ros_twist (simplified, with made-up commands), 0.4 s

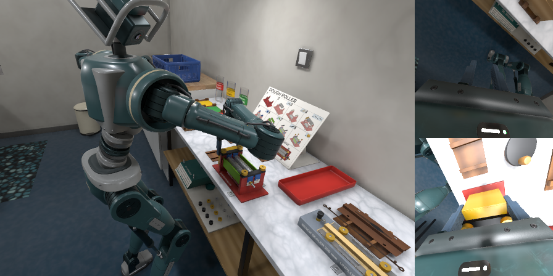R 377 -198 84, -2 0 -100, 96 -27 -2, 85. L 272 350 175, 1 0 -100, 13 -99 0, 34. Base. Camera -242 -773 597, 57 67 -48, 77 -63 4

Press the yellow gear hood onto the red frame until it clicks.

right_twist: {linear: {x: -0.001, y: 0.002, z: -0.011}, angular: {x: 0.00, y: 0.00, z: 0.00}}
right_gripper: {position: 0.075}
left_twist: {linear: {x: 0.000, y: 0.000, z: 0.000}, angular: {x: 0.00, y: 0.00, z: 0.00}}
left_gripper: {position: 0.034}
cmd_vel: {linear: {x: 0.000, y: 0.000}, angular: {z: 0.000}}
